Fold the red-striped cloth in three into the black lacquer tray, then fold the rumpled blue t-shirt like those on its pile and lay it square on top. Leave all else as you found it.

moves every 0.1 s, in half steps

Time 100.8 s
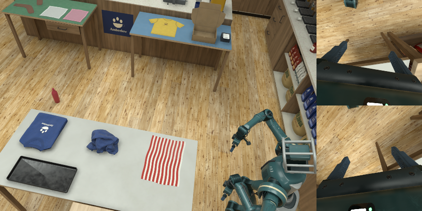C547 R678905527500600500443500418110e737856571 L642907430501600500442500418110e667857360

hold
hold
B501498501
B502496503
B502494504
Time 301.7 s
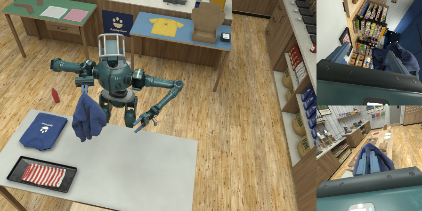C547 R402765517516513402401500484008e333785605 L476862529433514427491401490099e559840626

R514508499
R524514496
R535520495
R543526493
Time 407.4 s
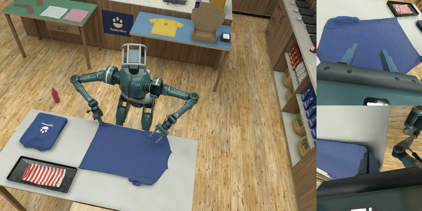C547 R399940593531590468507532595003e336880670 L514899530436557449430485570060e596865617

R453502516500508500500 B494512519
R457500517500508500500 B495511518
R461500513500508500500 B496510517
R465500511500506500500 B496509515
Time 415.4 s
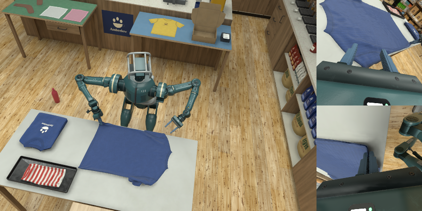C547 R399940594530590467507532594003e344884675 L545920572426540447434468568060e606872669

L513512559501502514500
L514518555501502514500
L512526555503502514500
L512534555503500514500
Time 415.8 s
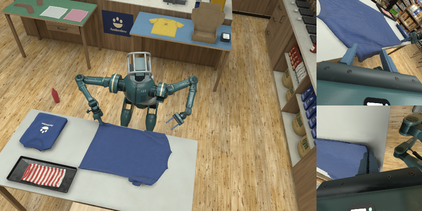C547 R399940594530590468507532595003e344884675 L548923585421532448439460568060e601875681

L512542553503500514500
L512546549503502514500
L511548543503502514500e495512510
Re498498500 L507550537503500512500e505500488
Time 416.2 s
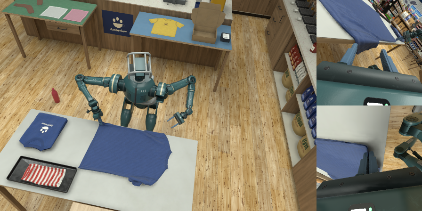C547 R399940594530590467507532594003e344885675 L550933596418523448444452568060e598879687

L504548526503500512500e514502477
L503544516503500514500e516516475
Re500502500 L500542506501500514500e512536479
L494540500501500514500
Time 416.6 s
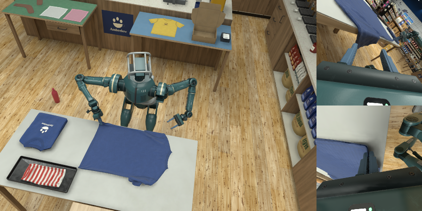C547 R399940594530590467507532594003e344884675 L551943600416515448449446567060e601883683

L492532497501500512500
L492524497499502508500
L494512502497504508500e526486446
Re500500500 L496510500499504508500e550436369
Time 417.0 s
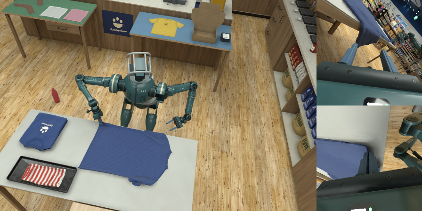C547 R399940594530590467507532594003e343885675 L549948600414508449455442568060e604887676

Re502500500 L490526493501498508500e548444321
L483542491501496510500e524492321
L479546490499498514500e504530342
L479540490499498514500
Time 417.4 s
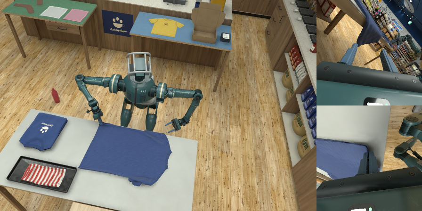C547 R399940594530590467507532594003e344885675 L546955598414501449459438567060e610883639

L481532492499498512500
L486522497
L490514497500500504500
hold
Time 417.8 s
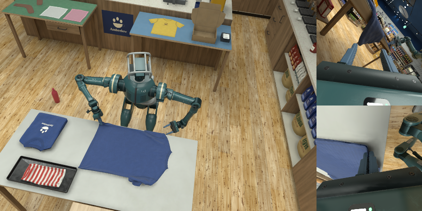C547 R399940594530590467507532594003e343885675 L543961597415495448462436567060e608890624

L498502500
R500500500
hold
L500502500500500502500
L498506498498502504500
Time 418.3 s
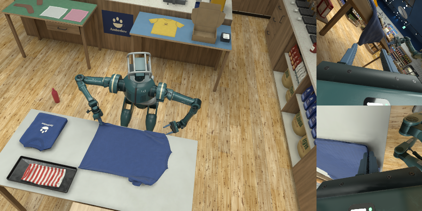C547 R399940593530590467507532594003e344885675 L543961597415494448463436567060e607891623

L496514496496504506497e488526475
L495522492491508509500e481540464
L495530490489510513500e473556460
L491532485487512515500e469564463
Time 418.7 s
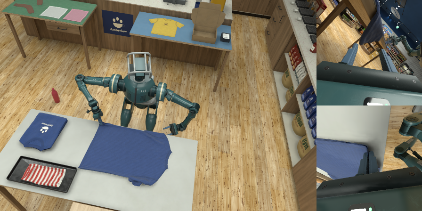C547 R399940593530590468507532595003e344885675 L542966596413486453471438573057e603899616

L489530485487512515500e468564473
L489524485487510515500e469558482
L489518485487510515497e475548492
L487512483489510513500e478542494
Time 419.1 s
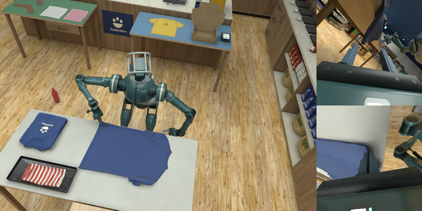C547 R399940593530590467507532594003e344885675 L539971593412471463485443581055e596912612

L486506479489508513500e478536494
L482502475489508513500e478532494
L478502472489510511500e478532496
L478500474491510511500e478530496
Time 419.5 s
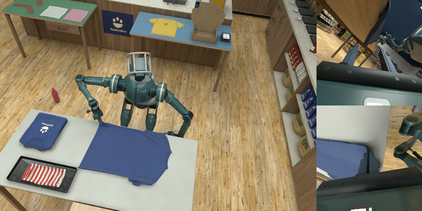C547 R399940593530590468507532595003e344885675 L536972587413459472496449586054e592920611

L478500476491508509497e478528496
L479502480493504508497
L479500486496502506500
L477496492
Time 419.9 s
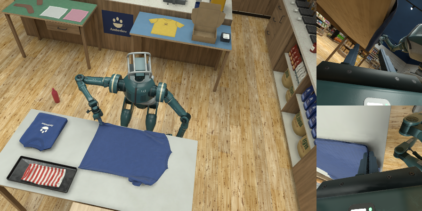C547 R399940593530590467507532594003e344885675 L531972583415453478503453588051e587925609

L476492496
L476488498
L474486500
L472484502
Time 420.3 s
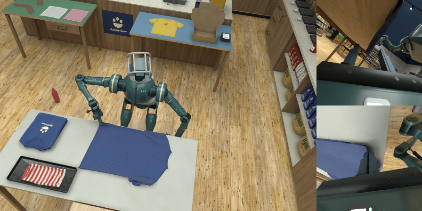C547 R399940593530590468507532595003e344885675 L525970583415452478503454588051e588923609

L474482502
L478482500
L482484501
L486490501
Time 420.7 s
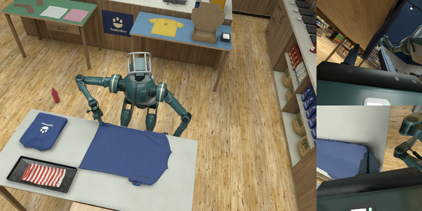C547 R399940593530590467507532595003e344885675 L521967583415452478503454588051e589921608

L490494501
hold
hold
hold
L500500500500500500487
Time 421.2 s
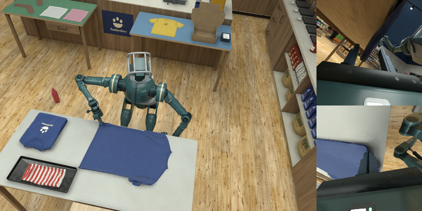C547 R399940593530590467507532594003e344885675 L519965583415453478503454589051e589921608

L500500500502500500476
hold
L500500502500500498474
hold
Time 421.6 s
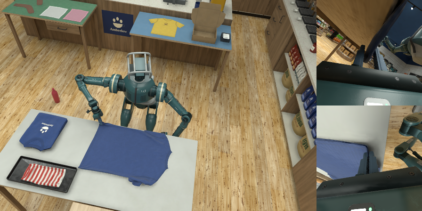C547 R399940593530590467507532594003e344885675 L519965583414453478503453588019e590921608

hold
hold
L500502498500500500492
L500500498500500500492
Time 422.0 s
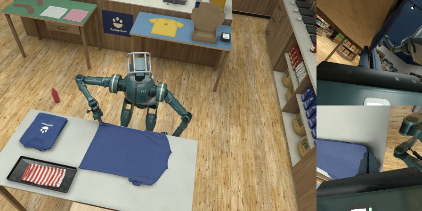C547 R399940593530590467507532594003e344885675 L519965583414453478503453588007e590921608

L500500500
L500500500500500500495
hold
hold
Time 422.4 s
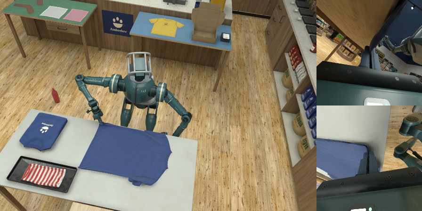C547 R399940593530590467507532594003e344885675 L519965583414453478503453588003e590921608

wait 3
L500498504504502500500
R500500500500502498500 L501498508508502499500
R500500500502506496500 L503496514512500497500
R500500500504506496500 L504492520516500495500e518478505
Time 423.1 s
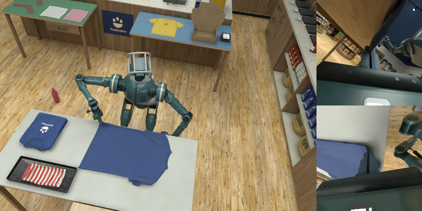C547 R399940593531589467509531595003e344884676 L519965585414455476503448585003e591919609

R500500500502506496500 L504490524520502496500
R500500500502508496500 L504488526524502496500
R500500500502508496500 L506488529529502494500
R500500500502506496500 L506486527529502492500
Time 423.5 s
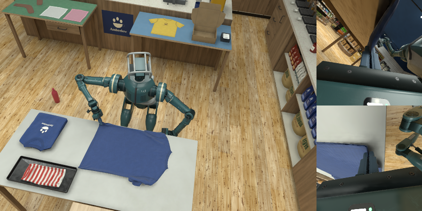C547 R399940593532589468515529594003e344884676 L520962591412464469501433574003e597912612

R500500500502504496500 L504486522529502492500
L503484518529502494500
R500500500502502498500 L503482514530502496500
L503478512532502496500
